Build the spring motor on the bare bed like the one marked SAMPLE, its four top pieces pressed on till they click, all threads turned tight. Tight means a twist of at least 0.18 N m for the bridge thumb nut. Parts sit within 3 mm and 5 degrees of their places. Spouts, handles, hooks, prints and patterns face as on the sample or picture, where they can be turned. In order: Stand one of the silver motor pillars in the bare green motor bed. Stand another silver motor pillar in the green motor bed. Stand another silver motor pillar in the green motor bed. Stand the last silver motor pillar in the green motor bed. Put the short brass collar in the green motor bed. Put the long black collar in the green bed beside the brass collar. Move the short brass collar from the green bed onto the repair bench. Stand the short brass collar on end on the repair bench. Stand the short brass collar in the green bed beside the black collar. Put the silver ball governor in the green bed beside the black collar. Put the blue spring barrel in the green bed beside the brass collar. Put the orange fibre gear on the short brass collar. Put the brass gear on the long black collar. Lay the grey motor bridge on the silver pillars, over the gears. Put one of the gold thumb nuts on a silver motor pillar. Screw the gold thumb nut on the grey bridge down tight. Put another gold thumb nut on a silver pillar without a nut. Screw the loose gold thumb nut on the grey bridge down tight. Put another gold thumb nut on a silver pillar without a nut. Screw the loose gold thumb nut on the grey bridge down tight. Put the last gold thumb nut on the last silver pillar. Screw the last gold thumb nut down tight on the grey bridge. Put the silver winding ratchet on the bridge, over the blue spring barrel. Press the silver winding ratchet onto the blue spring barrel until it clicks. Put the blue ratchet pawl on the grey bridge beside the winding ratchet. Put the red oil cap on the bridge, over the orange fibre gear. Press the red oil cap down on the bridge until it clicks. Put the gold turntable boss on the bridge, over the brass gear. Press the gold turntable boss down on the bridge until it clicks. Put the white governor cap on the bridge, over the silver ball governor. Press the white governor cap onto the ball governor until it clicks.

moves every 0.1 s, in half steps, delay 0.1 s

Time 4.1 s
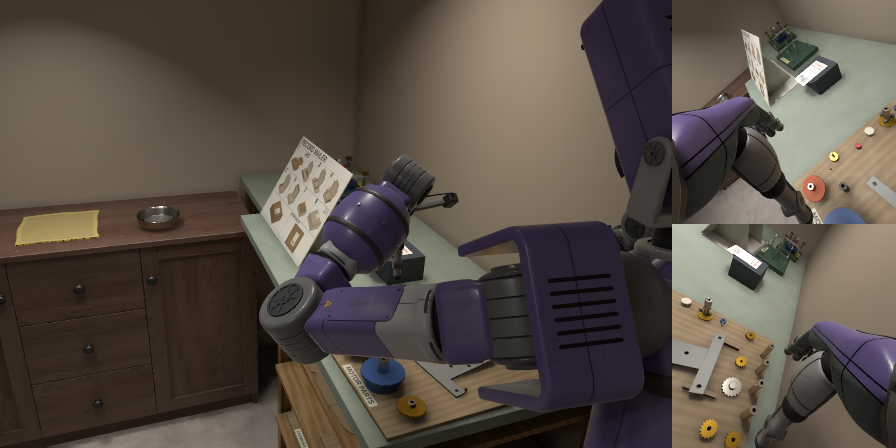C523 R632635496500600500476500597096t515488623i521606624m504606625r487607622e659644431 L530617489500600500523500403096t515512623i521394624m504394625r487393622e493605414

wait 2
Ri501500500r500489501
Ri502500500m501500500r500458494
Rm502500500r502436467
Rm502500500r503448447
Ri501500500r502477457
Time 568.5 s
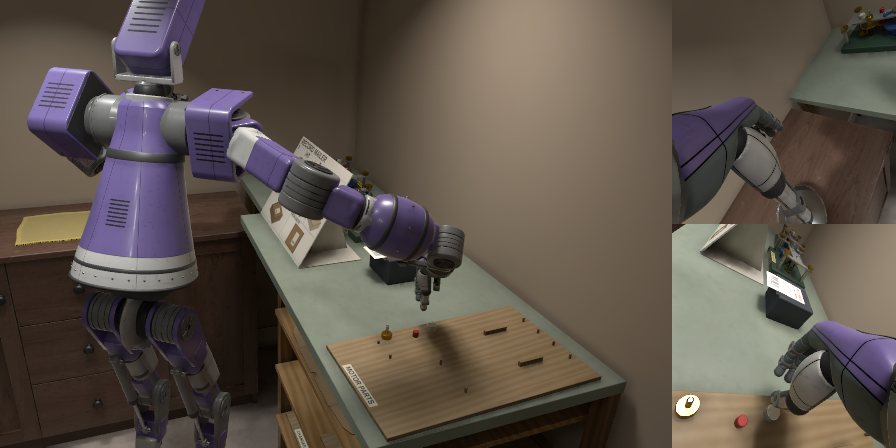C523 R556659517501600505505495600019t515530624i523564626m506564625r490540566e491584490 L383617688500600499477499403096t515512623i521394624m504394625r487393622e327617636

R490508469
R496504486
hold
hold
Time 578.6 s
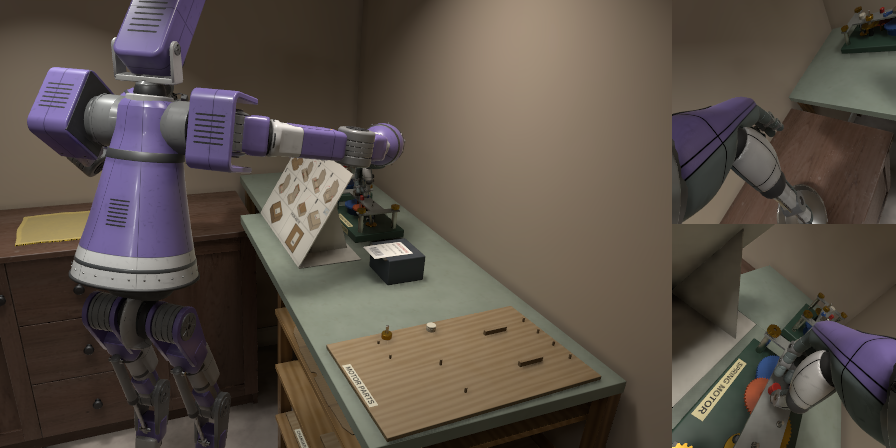C523 R529648669497600503456496590016t515531625i524563625m507563625r490540566e516587581 L383617688500600499477499403096t515512623i521394624m504394625r487393622e327617636

Rt500506500i500495500m500495500
Rt500506500i500495500m500495500
Rt500506500i500495500m500495500
Ri500495500m500495500
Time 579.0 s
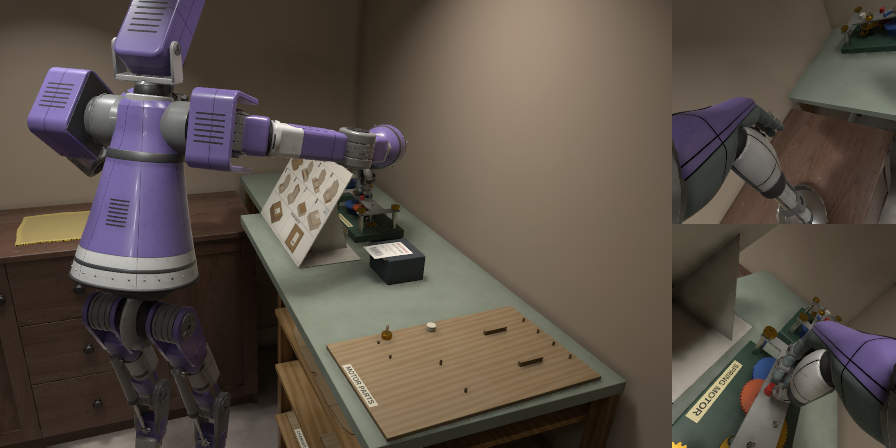C523 R530647670495600507456492590001t515539625i524556625m507555625r490540566e516588580 L383617688500600499477499403096t515512623i521394624m504394625r487393622e327617636

R500502500t500503499i499499500m499499500
R500508500t501509497i499497499m499496498r500500499
R500512500t501512496i499495498m499495497r500500497
R501514502t500505498i500498499m500497499
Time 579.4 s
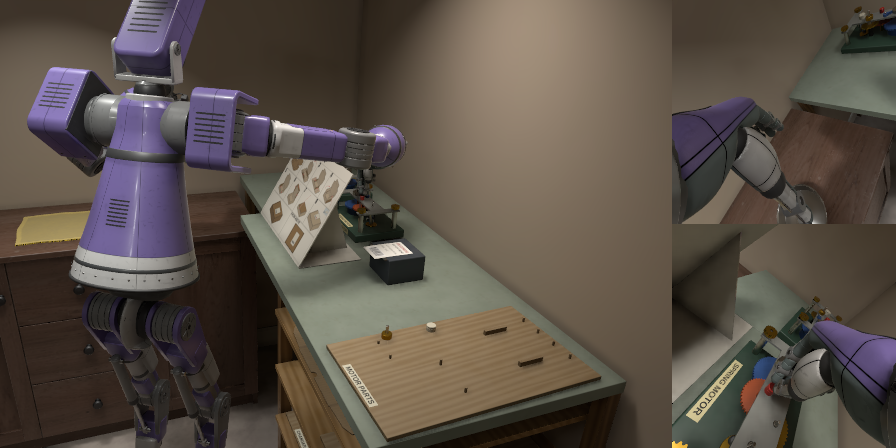C523 R530647669496600507456492590000t515543625i523553626m506552626r490540566e516588581 L383617688500600500477499403096t515512623i521394624m504394625r487393622e327617636

R499516503t500505498r500500497
R497520502t501510497i499496499m500495498r500500497
R497526502t501515495i498494498m499493497
R497530502r500500497
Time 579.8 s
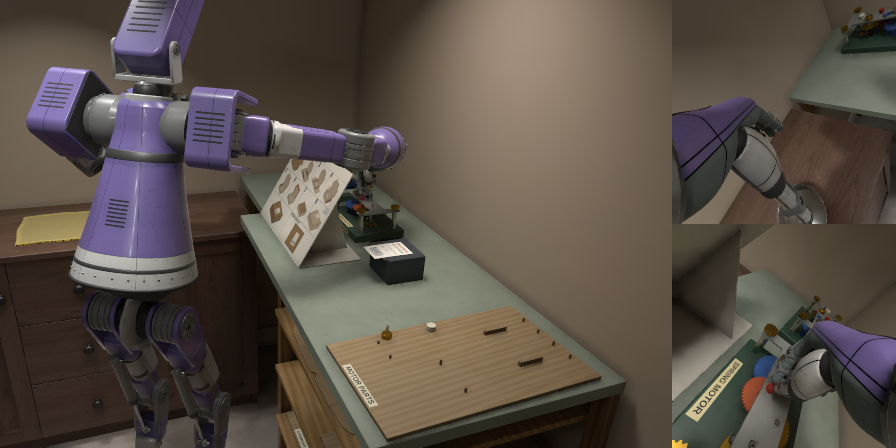C523 R530648670496600507456491590000t515544624i524552625m506552625r490540562e516589581 L382617687500600500477500403096t515512623i521394624m504394625r487393622e327617636

R498534504m500494496r500501497
hold
Rr500501498
Rm499494497r500501498
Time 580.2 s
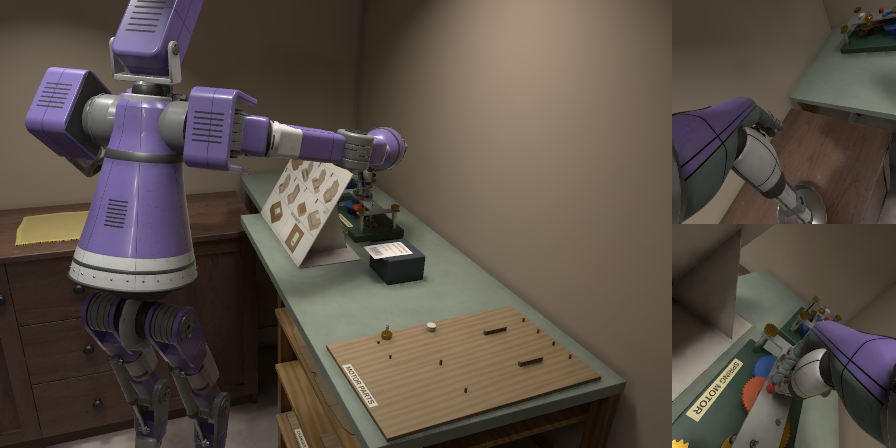C523 R530649669495600508457491590000t515544624i523552625m507551625r490541558e515589581 L382617687500600500476500403096t515512623i521394624m504394625r487393622e327617636

hold
R498530504
R498516504r500501499
R496504505
R492492502495500496500
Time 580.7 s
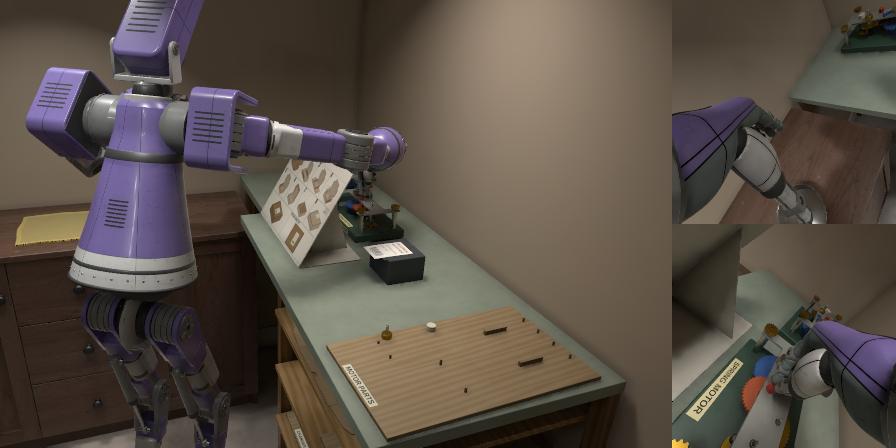C523 R530648669496600508457491590000t515544624i523552625m506551625r490542556e516589581 L382617687500600500477499403096t515512623i521394624m504394625r487393622e327617636

R491482501494500494500t502514494m500495497
Rt501505497i500500499m500500499r500499503
R496494498t500492500i501507500m500508500r500499506
Rt500485500i501511500m500512500r500500507
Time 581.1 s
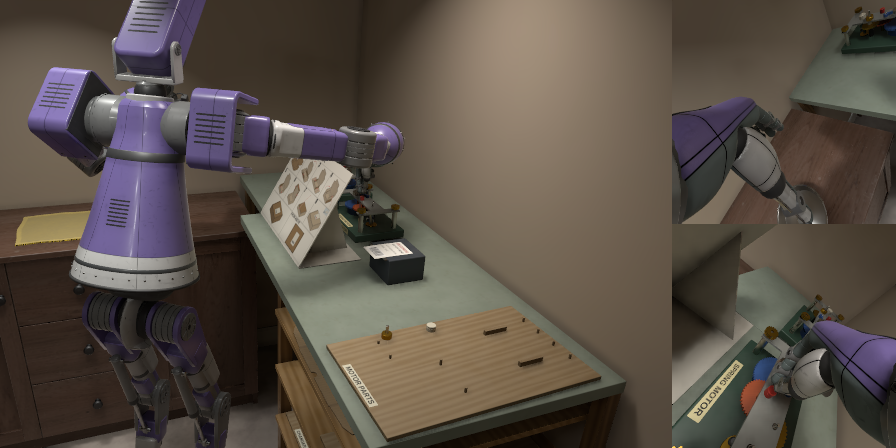C523 R529646670498600504456495590000t515545624i523552625m506551625r490543556e516587580 L383617688500600500477500403096t515512623i521394624m504394625r487393622e327617636

Rm500511501r500499506
Ri500506501r500499505
R500500500i499502500r500498503
Rr500499502
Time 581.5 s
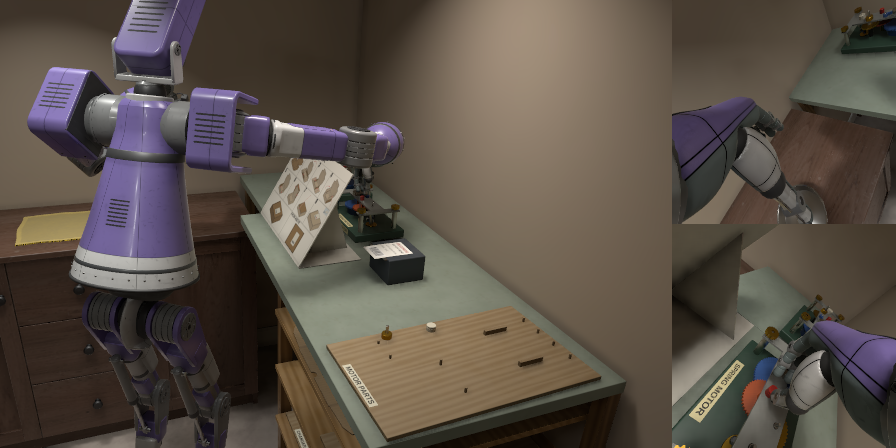C523 R529646669498600504456495590017t515531624i524563625m506563625r490541564e516587580 L383617688500600500477500403096t515512623i521394624m504394625r487393622e327617636

hold
hold
R500512500
R502524499
R501528497
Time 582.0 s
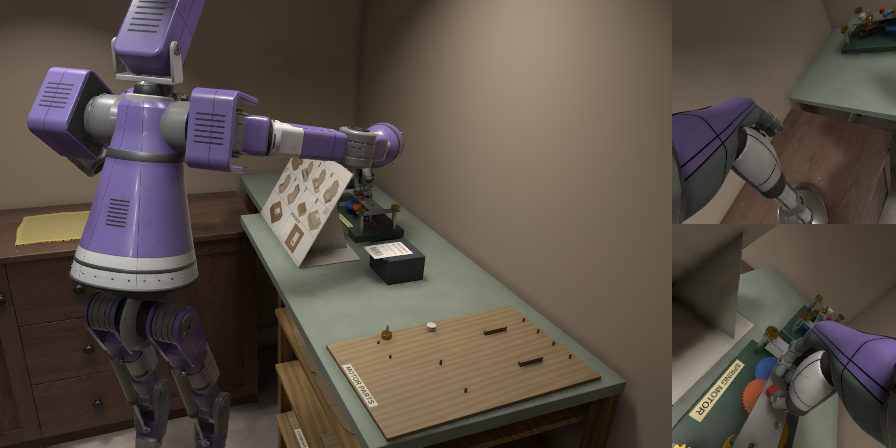C523 R529647669498600504456495590018t515530624i523563625m506564625r490540566e516587580 L383617688500600500477500403096t515512623i521394624m504394625r487393622e327617636

R502524496
R502514499
hold
R500502500
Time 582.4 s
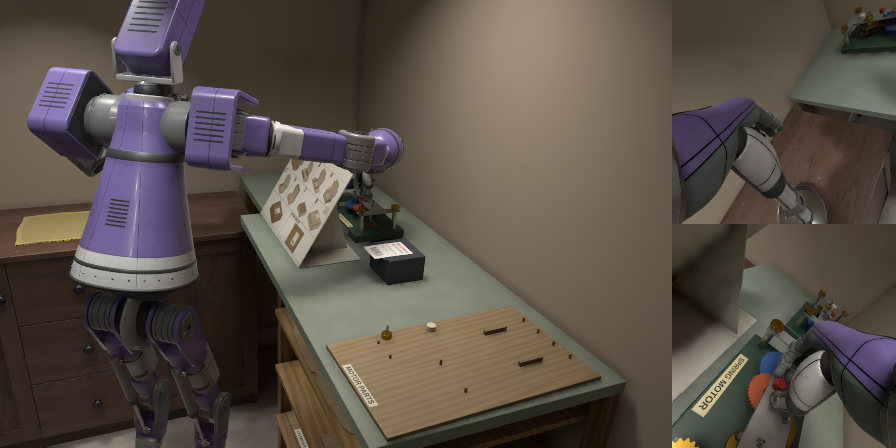C523 R529651669498600504456495590018t515530624i523563625m506564625r490540566e516589581 L383617688500600500477500403096t515512623i521394624m504394625r487393622e327617636

Rt500502500i500498500m500497500
Rt500504500i500496500m500495500
Ri500496500m500495500
Rt500503500i500496500m500495500
Rt500503500i500495500m500495500
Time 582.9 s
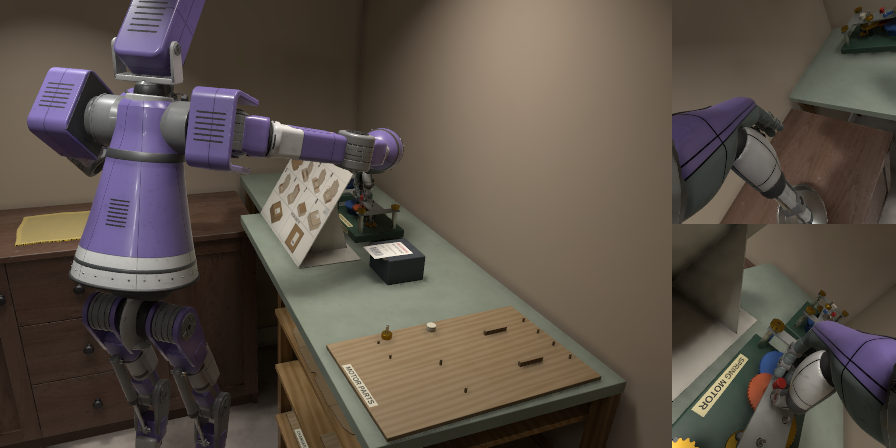C523 R530651669498600504456495590011t515533624i523560625m506560625r490540566e516589581 L383617688500600500477500403096t515512623i521394624m504394625r487393622e327617636

Rt499503500i500499500m500494500
Rt500499500m500499499
Rt500504499i499497499m500498498r500500499
Rt501509497i499494498m500496497r500500497
Rt501507498i499495498m500496498
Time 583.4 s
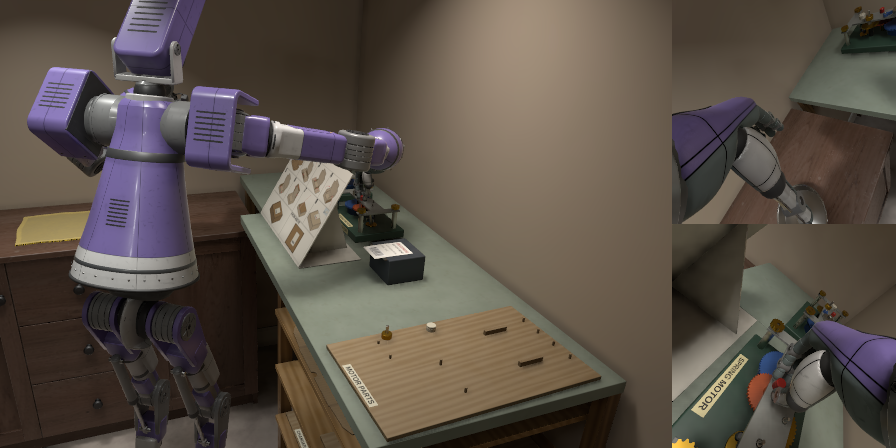C523 R529651669498600504456495590008t515534624i524559626m506557625r490540566e516589581 L383617688500600500477499403096t515512623i521394624m504394625r487393622e327617636

Rt501507498m499496498r500500497
Ri499495498m499495498r500500497
R500498500t501508497
R500496500r500500497
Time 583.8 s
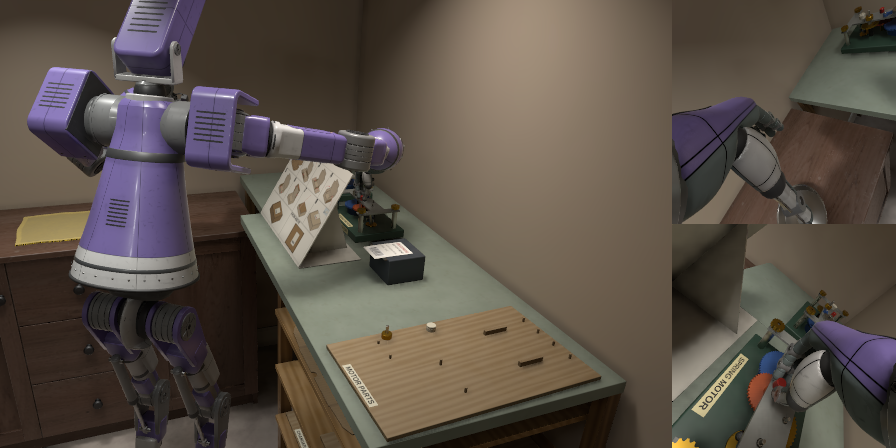C523 R529651669498600504456495590006t516536624i524558625m506556625r490540562e516589581 L383617688500600500477499403096t515512623i521394624m504394625r487393622e327617636

Rr500501497
R500496500t501509497i499494498
Rt501510497m500495498r500501497
Rt501511497i499493498m500494498r500501498
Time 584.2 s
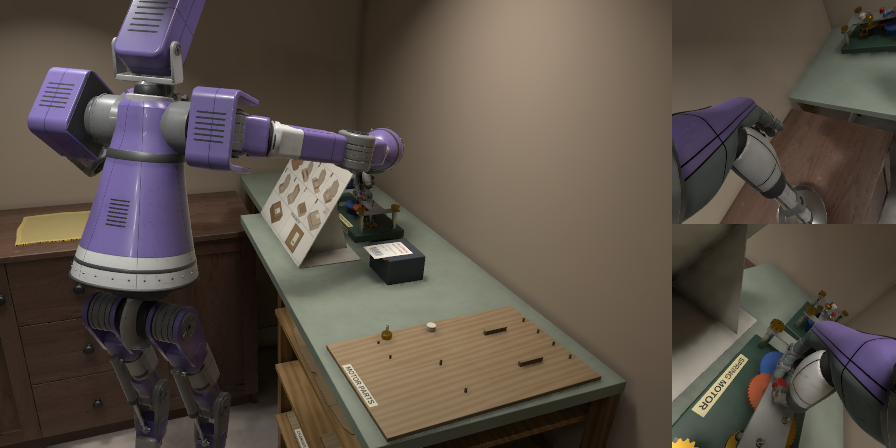C523 R529651669498600504456496590005t516536623i524558625m506556625r490541558e516589581 L383617688500600500477499403096t515512623i521394624m504394625r487393622e327617636

Rm500494497
Rt500508497i499494498m500495497
Rt500503499i499498499m500499499
Rt500499500i500501500m500501500r500499501
Rt500499500i500502500m500501500
Rt500499500i500502500m500502500
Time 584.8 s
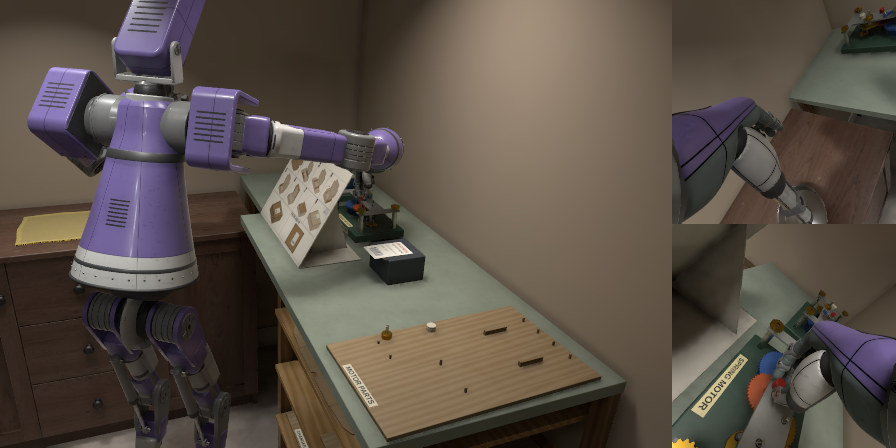C523 R530651669498600504456496590007t515535624i524559625m506556625r490542557e516589581 L383617688500600500477499403096t515512623i521394624m504394625r487393622e327617636

Rt500498500i500502500m500503500
Rt500498500i500503500
Ri500502500
Rm500504500r500500503
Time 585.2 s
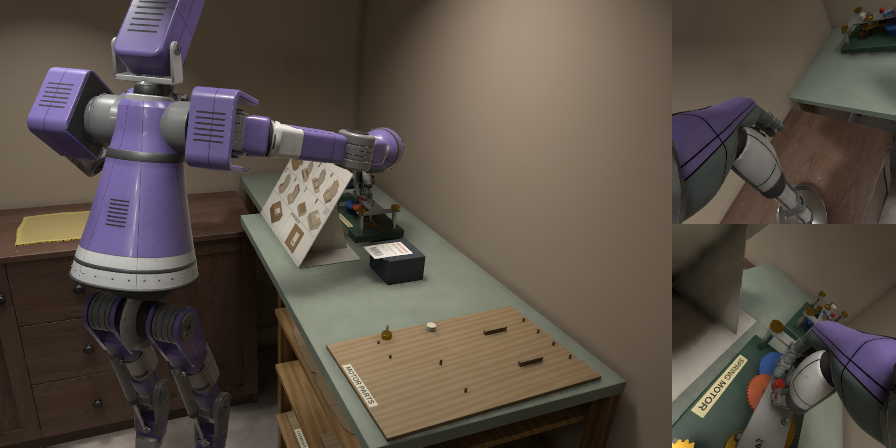C523 R529651669498600504456495590013t515533624i524562625m506560626r490541558e516589581 L383617688500600499477499403096t515512623i521394624m504394625r487393622e327617636

Rt500499500i500501500r500499505
R501498497t500497500i500502500m500504500r500499506
R501480490t500493501i500506500m500506500r500500505
R504462476
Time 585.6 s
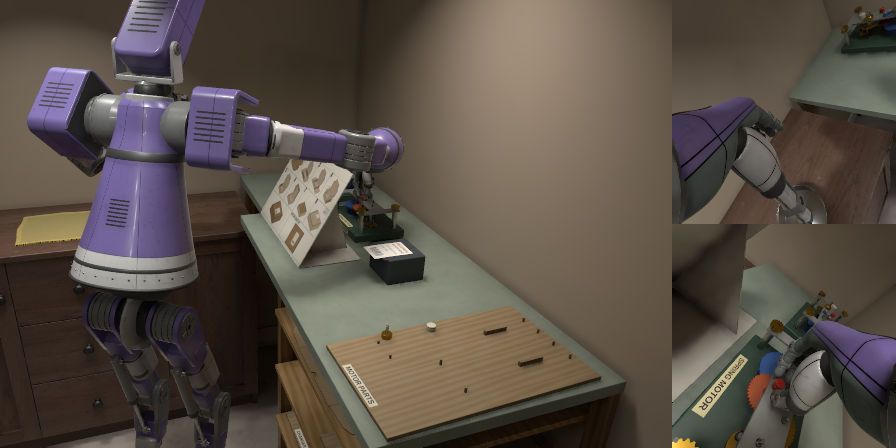C523 R529650669498600504456496590018t515531624i524564625m506564625r490540563e516589580 L383617688500600499477499403096t515512623i521394624m504394625r487393622e327617636

R513466438r500500502
R520482399497500499500
R527496371
R527500364
